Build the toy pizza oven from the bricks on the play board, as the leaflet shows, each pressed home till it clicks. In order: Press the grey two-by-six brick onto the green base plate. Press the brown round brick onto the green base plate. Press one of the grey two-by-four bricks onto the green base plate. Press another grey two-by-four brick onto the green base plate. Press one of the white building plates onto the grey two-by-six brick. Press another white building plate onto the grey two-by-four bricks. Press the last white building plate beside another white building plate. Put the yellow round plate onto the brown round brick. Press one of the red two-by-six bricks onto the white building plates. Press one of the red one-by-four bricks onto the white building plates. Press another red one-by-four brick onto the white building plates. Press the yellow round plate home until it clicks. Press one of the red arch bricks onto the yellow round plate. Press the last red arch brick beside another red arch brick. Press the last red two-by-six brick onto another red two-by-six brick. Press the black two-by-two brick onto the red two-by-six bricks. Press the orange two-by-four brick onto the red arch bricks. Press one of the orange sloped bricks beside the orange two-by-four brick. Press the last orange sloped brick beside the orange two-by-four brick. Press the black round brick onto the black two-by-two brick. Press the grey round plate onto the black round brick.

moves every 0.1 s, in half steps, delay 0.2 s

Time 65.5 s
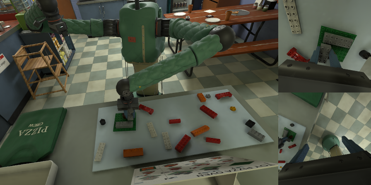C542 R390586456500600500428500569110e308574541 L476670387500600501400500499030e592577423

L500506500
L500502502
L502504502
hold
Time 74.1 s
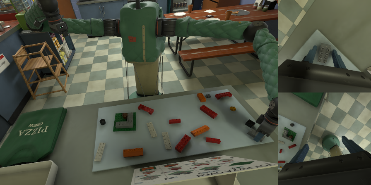C542 R391586455500600500428500569110e308574542 L636676350500600500421500438050e664591470

L500496502500500500460
L500496502500500500460
L500496502500500498469
hold
hold
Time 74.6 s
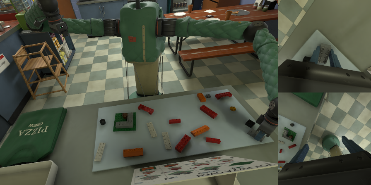C542 R391586455500600500428500569110e308574542 L636676349499600500421500438031e664591470

hold
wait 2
L480484506500502500500
L461474511500504500500
L434470516500508500500
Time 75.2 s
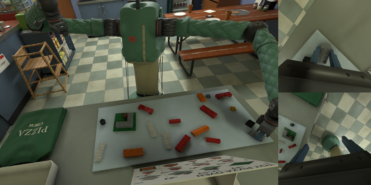C542 R391586455500600500428500569110e308574542 L636676349500600501421501438030e663591470

L415472520500512500500e485488483
L396474523500516502500e479482474
L389476526500518502500e477486471
L387482527500518500500e473486468
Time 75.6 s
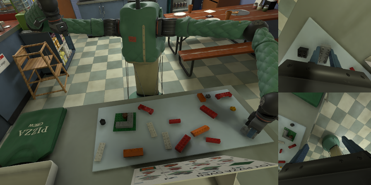C542 R391586455500600500428500569110e308574542 L624672352500600500418501443030e663590470

L389484528500518500500e470486466
L385482527500518500500
L385484527500518502500
L385486527500518502500e460488456
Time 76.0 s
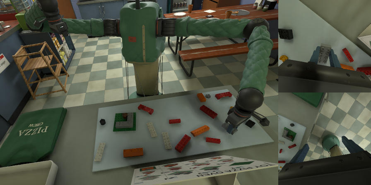C542 R391586455500600500428500569110e308574541 L604669356500600500412500452030e660586466

L385486527502518500500e454482453
L387486525502516500500e451484450
L387488525500516500500e449490449
L385490527500518502500e445488449
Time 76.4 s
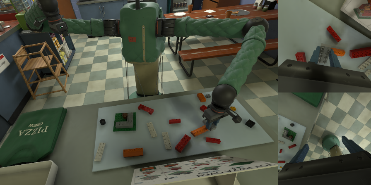C542 R391586455500600500428500569110e308574541 L577666362500600500406500466030e654583460

L387490527500518502500e441488448
L389488528500518500500e437488447
L389490526500518500500e433490446
L385490527500518502500e427490445
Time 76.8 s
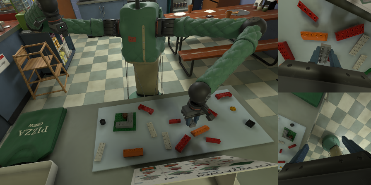C542 R390586455500600500428500569110e308574541 L553664367500600500403500478030e644580451

L387492525500516502500e425490447
L389494526500516500500e422492449
L387494527500518500500e416496447
L389494526500514502500e418498452
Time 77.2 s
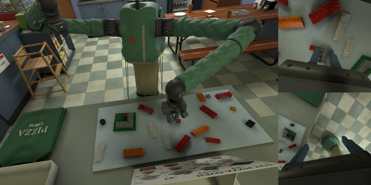C542 R390586455500600500428500569110e308574541 L530663372500600500400500490030e632577442

L387494527500508502500e411496453
L389496526500504500500e407498454
L389498526e403502455
L389498526e402504459
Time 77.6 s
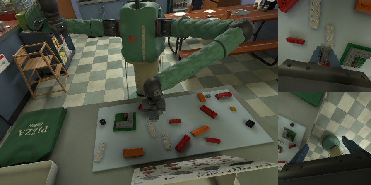C542 R390587455500600500428500569110e308574541 L506662377500600500400500500030e616574433

L387500527e399504462
L391502526e400506467
L395504525e400508471
L410508522
